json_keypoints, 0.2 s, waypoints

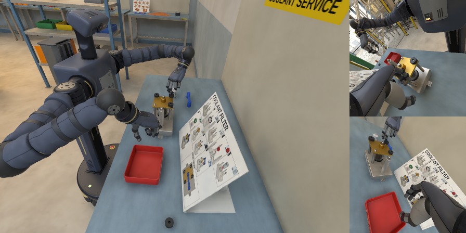R 428 -336 1043, -1 0 -100, 73 69 0, 38, tips 15 20 124, 23 73 125, 6 73 126, -10 40 66, -22 39 59. L 468 93 1007, 1 -1 -100, 45 89 0, 34, tips 15 -20 124, 24 -72 125, 5 -67 123, -10 -40 66, -21 -39 59. Base. Camera 571 -768 1497, -7 78 -62, 99 14 6
{"right": {"points": [428.9, -336.0, 1163.1, 407.1, -355.8, 1043.2, 449.2, -315.8, 1043.0], "thumb": [15.1, 20.0, 124.2], "index": [23.5, 72.7, 125.3], "middle": [6.0, 73.5, 125.5], "ring": [-9.5, 40.1, 65.8], "little": [-21.5, 39.1, 59.4]}, "left": {"points": [467.1, 93.6, 1126.7, 479.8, 117.1, 1006.6, 455.6, 68.4, 1006.9], "thumb": [15.2, -19.8, 124.4], "index": [23.7, -71.7, 125.2], "middle": [5.4, -66.8, 123.5], "ring": [-9.5, -39.9, 66.4], "little": [-21.3, -39.1, 59.4]}, "base": [0.0, 0.0, 0.000]}

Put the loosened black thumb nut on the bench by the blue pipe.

{"right": {"points": [428.9, -337.0, 1162.8, 406.9, -357.0, 1042.9, 449.5, -316.6, 1042.7], "thumb": [14.4, 19.7, 124.3], "index": [24.4, 72.4, 125.3], "middle": [6.0, 73.7, 125.5], "ring": [-9.6, 40.2, 65.1], "little": [-21.4, 39.1, 59.4]}, "left": {"points": [456.0, 71.6, 1124.5, 469.2, 97.5, 1004.5, 442.8, 45.5, 1004.6], "thumb": [14.4, -19.8, 124.4], "index": [24.1, -72.5, 125.2], "middle": [6.9, -75.4, 125.5], "ring": [-9.5, -39.9, 66.6], "little": [-21.2, -39.1, 59.4]}}
